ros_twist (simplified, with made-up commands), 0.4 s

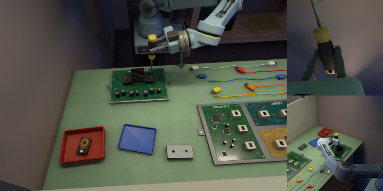R 561 -32 189, 5 -97 -25, 100 6 -3, 30. Camera 1055 -79 570, -61 1 -79, 5 100 -3

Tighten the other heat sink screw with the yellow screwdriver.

twist: {linear: {x: 0.000, y: -0.012, z: 0.000}, angular: {x: -0.01, y: 0.00, z: -0.88}}
gripper: {position: 0.000}
